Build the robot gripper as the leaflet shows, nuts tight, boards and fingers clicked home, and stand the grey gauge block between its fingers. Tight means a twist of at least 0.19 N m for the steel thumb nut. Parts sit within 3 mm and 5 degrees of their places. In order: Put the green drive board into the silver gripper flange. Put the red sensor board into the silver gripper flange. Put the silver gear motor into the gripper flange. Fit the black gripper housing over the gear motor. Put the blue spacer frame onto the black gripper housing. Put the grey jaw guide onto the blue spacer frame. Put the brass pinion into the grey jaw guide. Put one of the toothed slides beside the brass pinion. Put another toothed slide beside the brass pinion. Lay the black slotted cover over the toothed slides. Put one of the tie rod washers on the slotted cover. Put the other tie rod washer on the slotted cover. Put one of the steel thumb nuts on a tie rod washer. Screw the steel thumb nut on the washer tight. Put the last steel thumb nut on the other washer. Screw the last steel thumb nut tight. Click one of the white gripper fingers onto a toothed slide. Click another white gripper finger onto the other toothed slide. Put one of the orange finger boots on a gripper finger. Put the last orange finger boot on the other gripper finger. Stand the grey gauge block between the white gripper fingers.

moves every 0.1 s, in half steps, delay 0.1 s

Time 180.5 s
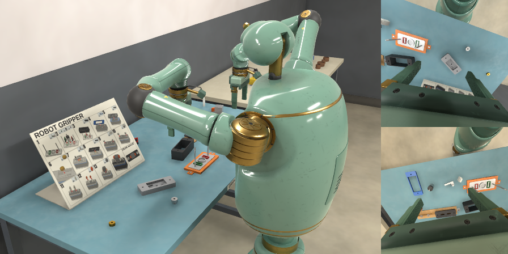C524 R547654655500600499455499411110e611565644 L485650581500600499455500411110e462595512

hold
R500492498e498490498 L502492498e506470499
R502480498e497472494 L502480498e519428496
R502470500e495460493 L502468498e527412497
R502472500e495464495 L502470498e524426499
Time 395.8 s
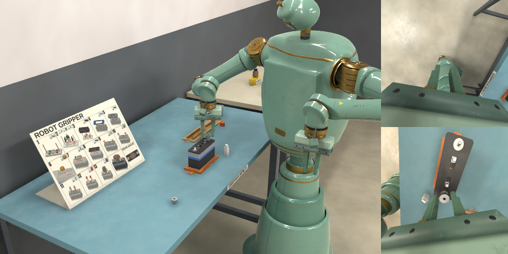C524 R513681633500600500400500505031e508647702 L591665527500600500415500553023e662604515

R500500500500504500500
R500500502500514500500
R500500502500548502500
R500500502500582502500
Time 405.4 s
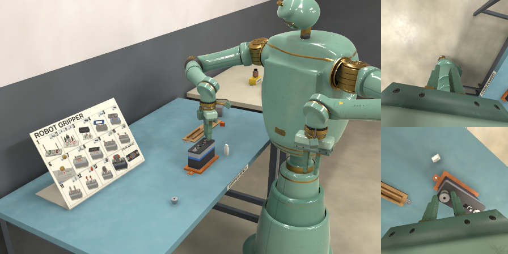C524 R513682633500600500536500407030e499624705 L591665527500600500415500553023e662604515

R502500500502398498500
R500498500502398498500
R500500502500400500500e506520501
R502500500500396500500
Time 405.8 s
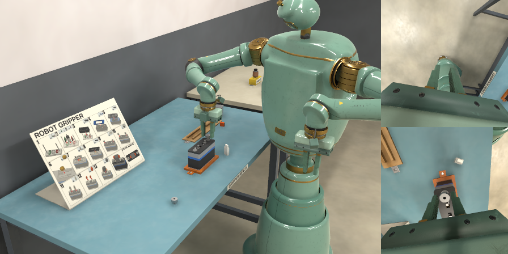C524 R513682633500600500591500458030e500626704 L591665527500600500415500553023e662604515

R502500500500396500500
R500498500502398500500
R502500500502398498500e506520499
R500500500500398498500
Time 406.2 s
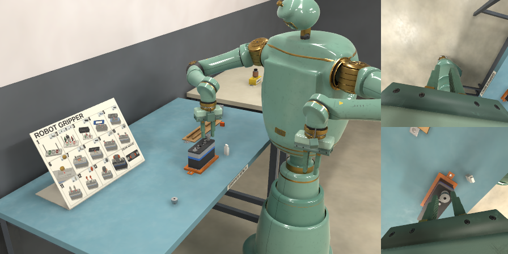C524 R513682633500600500594500535030e501630705 L591665527500600500415500553023e662604515

R500500502500398500500
R500500502500398500500
R502500500502400500500e508520497
R502500500502398500500
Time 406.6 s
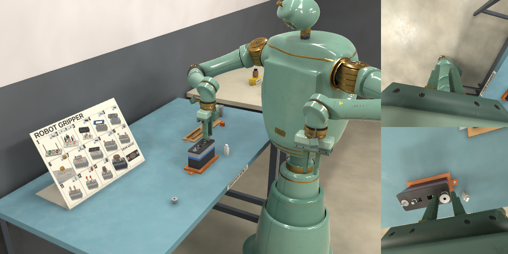C524 R513682633500600500542500591030e502634705 L591665527500600500415500553023e662604515

R500498500500398500500
R500500500500396500500
R502500500500398500500e510522497
R502500500502398498500
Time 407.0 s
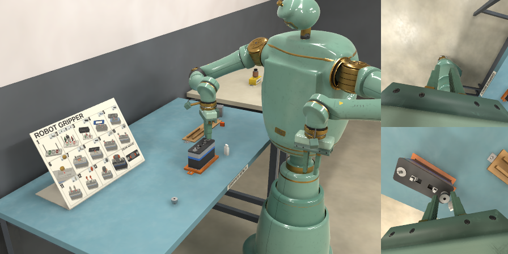C524 R513682633500600500467500594030e504638704 L591665527500600500415500553023e662604515

R500500500502398498500
R500498500500398500500e513524496
R502498500500396500500
R502500500500404500500
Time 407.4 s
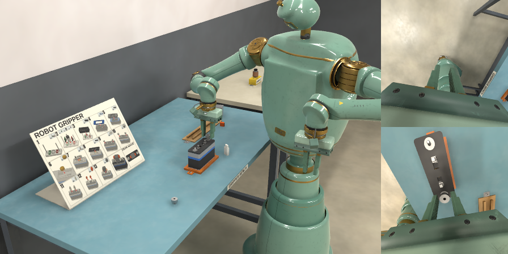C524 R513682633500600500411500545030e507643703 L591665527500600500415500553023e662604515

R500500500500440500500
R500500500500480500500
hold
hold
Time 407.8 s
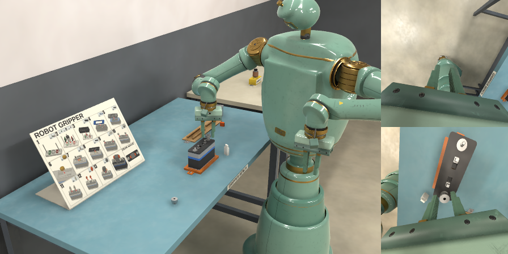C524 R513682633500600500400500500030e508646703 L591665527500600500415500553023e662604515

R502500500500504500483
R500500500500514500500
R500498502500548500500e496494501
R500498502500584500500
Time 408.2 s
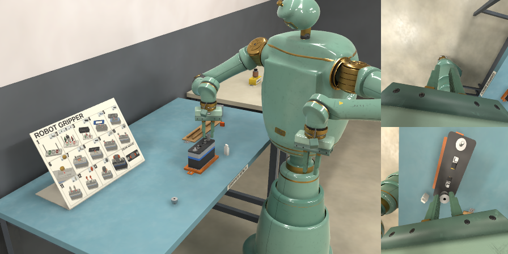C524 R513682633500600500400500504023e508645703 L591665527500600500415500553023e662604515

R500498502500600500500
R500498502500604502500
R500498502500604502500e492480503
R500498500500604502500
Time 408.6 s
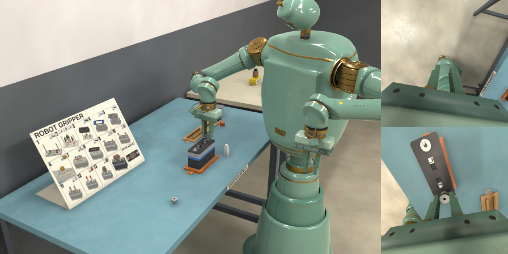C524 R513682633500600500426500567023e505641704 L591665527500600500415500553023e662604515

R500498500500604502500
R500500500500604502500
R500500500500602502500
R500500500500602502500e494486501
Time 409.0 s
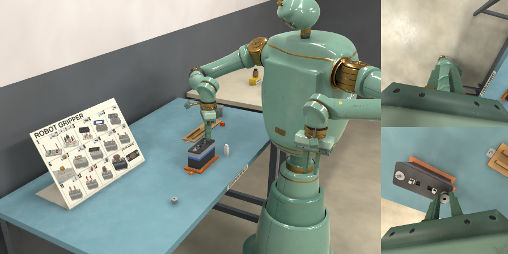C524 R513682633500600500495500600023e504636704 L591665527500600500415500553023e662604515

R500500500500604502500
R500500500498604502500
R500500498498602502500
R500500498498602502500
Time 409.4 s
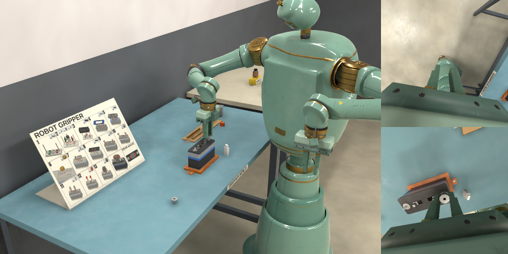C524 R513682633500600500567500575023e502633705 L591665527500600500415500553023e662604515

R500500498498602502500e496490499
R498500498498604502500
R498500498498604502500
R498500498498604502500
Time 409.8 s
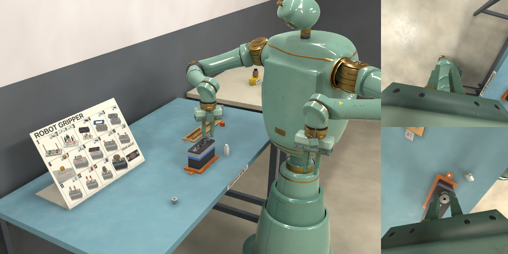C524 R513682633500600500600500506023e501629705 L591665527500600500415500553023e662604515

R498500498500602502500
R498500498499602504500
R496500499499602504500e496488499
R496500499500604502500
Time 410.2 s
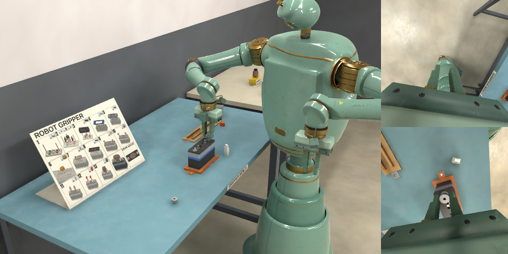C524 R514682633501600500576500435023e500625704 L591665527500600500415500553023e662604515

R496500499500604502500
R496500499499602504500
R496500499499602504500
R496500499500596502510e498494500
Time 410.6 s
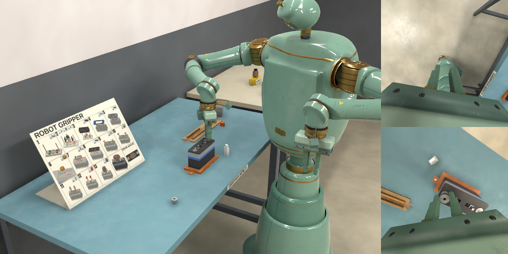C524 R514682633501600500507500400023e499622704 L591665527500600500415500553023e662604515

R496500499500556502507
R500500502500508502500
R502498500500454500500
R502498500500416500500
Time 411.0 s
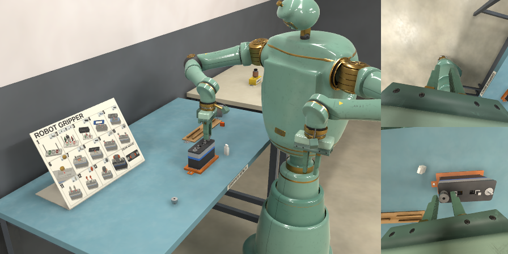C524 R513682633500600500466500406030e498622704 L590665527500600500415500553023e662604515

R500500500500400500500
R500500502502396500500
R500498500502396500500
R502500500502398498500e506520501
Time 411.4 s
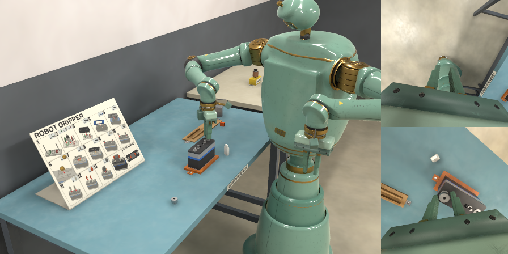C524 R513682633499600500534500406030e499624704 L591665527500600500415500553023e662604515

R500500500500398498500
R500500500500400500500
R500500502500398500500
R502500500502398500500
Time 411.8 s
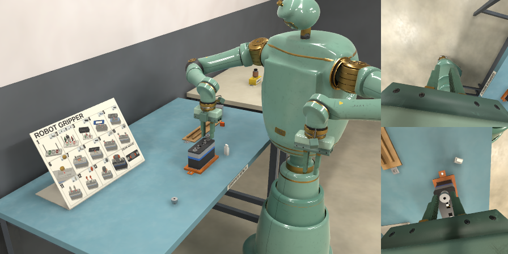C524 R513682633500600500590500456030e500627705 L591665527500600500415500553023e662604515

R502500500502396500500
R500498500502396500500e506520499
R500498500500398498500
R502500500500398498500
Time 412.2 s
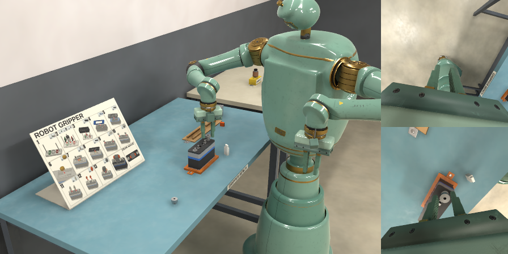C524 R513682633500600500595500532030e501630704 L591665527500600500415500553023e662604515

R502500500500398500500
R500500500502398500500
R500500500502398500500e506518497
R500500500500398500500
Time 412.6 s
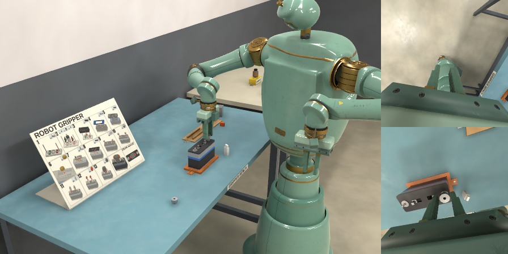C524 R513682633500600500545500589030e502634704 L591665527500600500415500553023e662604515

R502500502500398500500
R502500502500398500500e510522499
R500498500500398498500
R500500500502398498500
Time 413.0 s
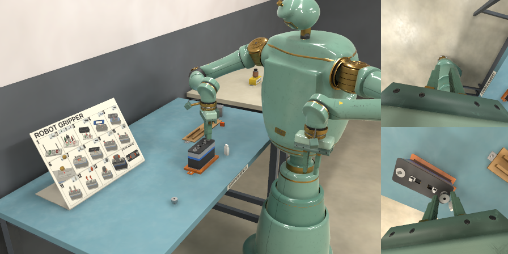C524 R513682633500600500470500595030e504638704 L591665527500600500415500553023e662604515

R500500500502398500500e511522495
R502500500500398500500
R502500500500398498500
R500500500500404500500e513522496
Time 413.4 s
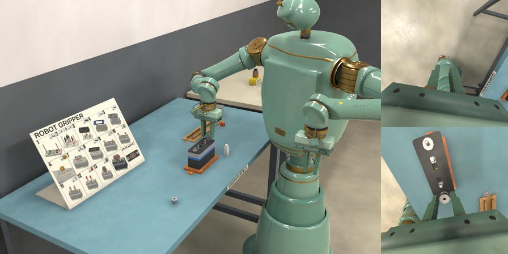C524 R513682633500600500412500547030e506643704 L591665527500600500415500553023e662604515

R500498500500442500500
R502498500500480500500
hold
hold
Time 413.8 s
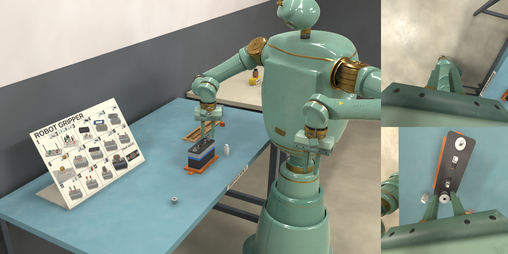C524 R513682633500600500400500503030e508645703 L591665527500600500415500553023e662604515

R500500500500504500483
R500500500500514500500
R500500502500548500500
R500500502500584502500
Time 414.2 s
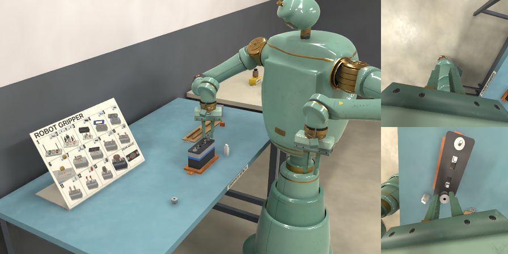C524 R513682633500600500400500507023e508645703 L591665527500600500415500553023e662604515

R500500502500600502500e490482503
R500500502500604502500
R502500502500602502500
R502500500500600502500
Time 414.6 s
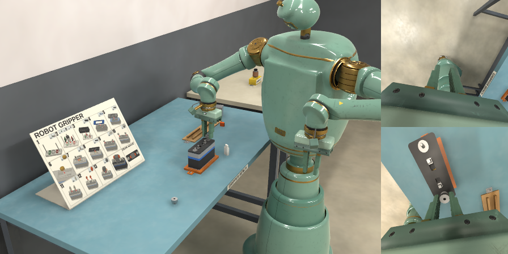C524 R513682633500600500428500570023e505641704 L591665527500600500415500553023e662604515

R502500500500602502500e494486501
R502500500500602500500
R502500500498604500500
R500500500498604502500
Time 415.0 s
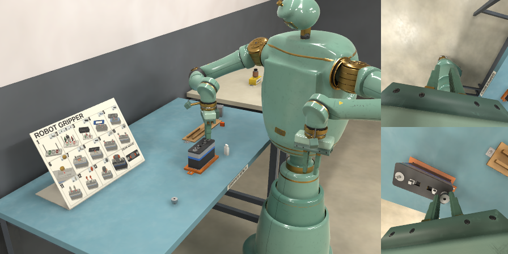C524 R513682633500600500497500600023e504637704 L591665527500600500415500553023e662604515

R500500500500604502500
R500500500500602502500
R500500498498602502500e496490501
R500500498498602502500
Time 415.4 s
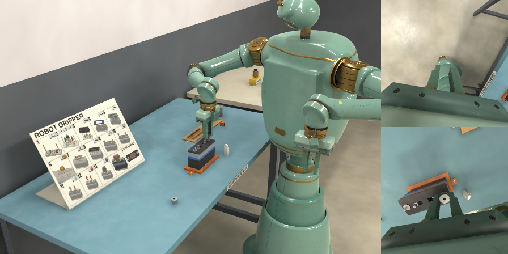C524 R513682633500600501568500573023e502632704 L591665527500600500415500553023e662604515

R500500498498602502500
R498500498498602502500
R498500498498602502500
R498500498499604504500
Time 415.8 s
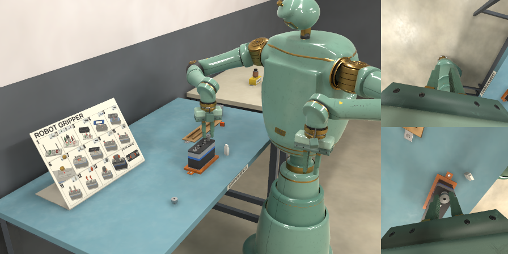C524 R513682633501600500600499505023e501629705 L591665527500600500415500553023e662604515

R498500498499602504500e496490499
R496500498499602504500
R496500499499604504500
R496500499499602504500
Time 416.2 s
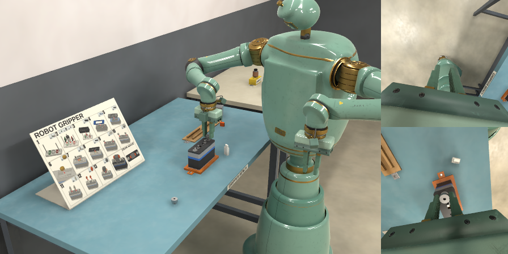C524 R514682633501600500575500433023e500626704 L591665527500600500415500553023e662604515

R496500499499602504500
R496500499500602502500
R496500499500604502500e498492500
R496500499500594502510
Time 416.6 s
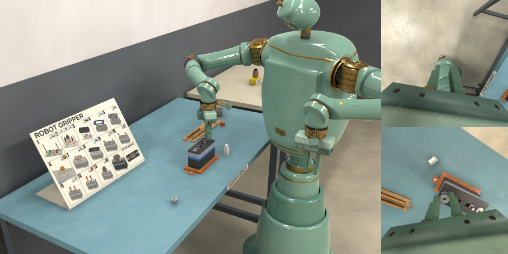C524 R514682633501600500506500400023e499622704 L591665527500600500415500553023e662604515

R496500499500556502507
R498500500500508502500
R500500502500456502500
R502498502500416500500
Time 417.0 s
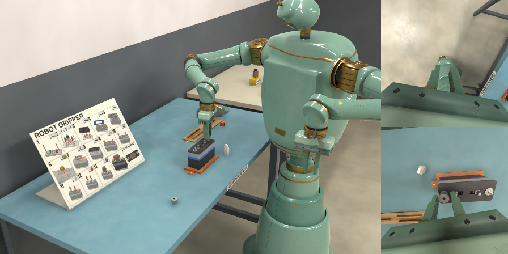C524 R513682633500600500465500406030e498621704 L590665527500600500415500553023e662604515

R502498500500400500500
R500500500502398500500
R500500500502398500500e504518499
R502500500502398498500
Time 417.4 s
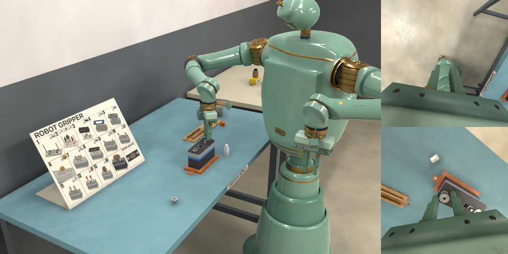C524 R513682633499600500533500406030e499624704 L591665527500600500415500553023e662604515

R500500500500398498500
R500500500500398500500
R500500502502398500500
R500498500502396500500e506518499
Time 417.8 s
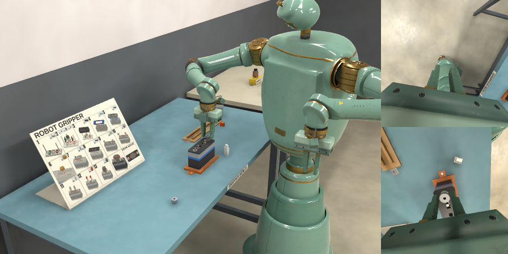C524 R513682633500600500589500455030e500627705 L591665527500600500415500553023e662604515

R500498500500398500500
R502500500500398498500
R502500500502398498500
R500500500502398500500
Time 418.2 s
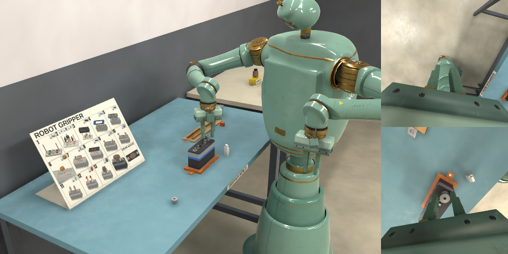C524 R513682633500600500595500531030e501630705 L591665527500600500415500553023e662604515

R500500500500398500500e508522501
R502500500500398500500
R502500502500398500500
R500500500500396500500
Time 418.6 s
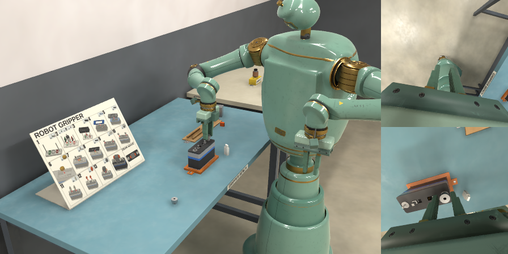C524 R513682633500600500547500588030e503634704 L591665527500600500415500553023e662604515

R500498500502398500500e508520497
R502500500502400498500
R502500500500398498500
R500500500500398500500
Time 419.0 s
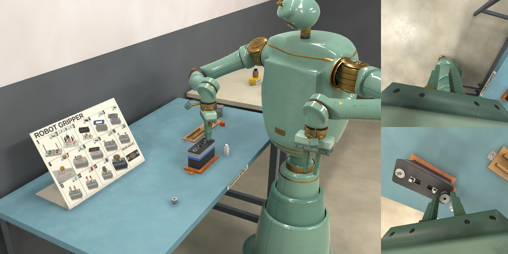C524 R513682633500600500471500596030e504638704 L591665527500600500415500553023e662604515

R500498500500398500500e510522497
R500500500500398500500
R502500500502398500500
R502500500502406500500e511520495
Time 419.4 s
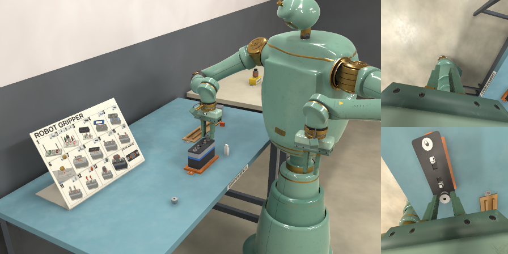C524 R513682633500600500412500548030e506642704 L591665527500600500415500553023e662604515

R500498500500440498500
hold
R500500502500498500500
hold
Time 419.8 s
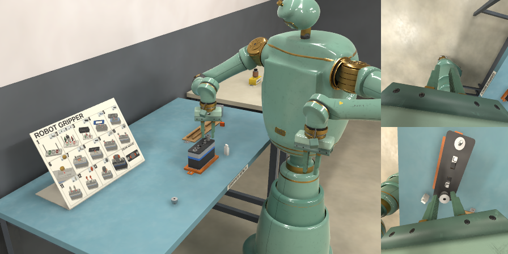C524 R513682633500600500400500504030e508645703 L591665527500600500415500553023e662604515

R502500500500502500483
R502498500500504500500
R500498500500512500500
R500498500500548502500
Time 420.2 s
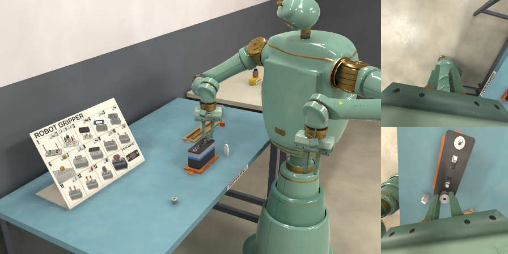C524 R513682633500600500400500506022e508645703 L591665527500600500415500553023e662604515

R500500500500582502500
R500500500500598502500e490484503
R500500500500602502500
R500500500500602502500
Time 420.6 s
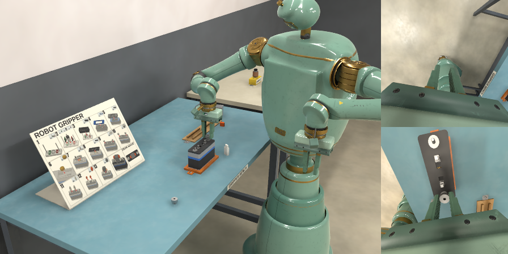C524 R513682633500600500416500554022e506642704 L591665527500600500415500553023e662604515

R500500500500602502500
R500500500500602502500e494484501
R500500500500600502500
R500500500500600502500
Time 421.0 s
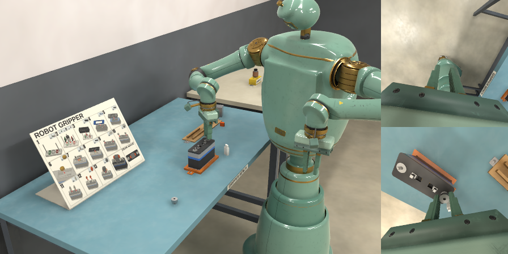C524 R513682633501600500478500598022e504637704 L591665527500600500415500553023e662604515

R500500500500600502500
R500500500500602502500
R500500500500602502500e494488499
R500500500500600502500
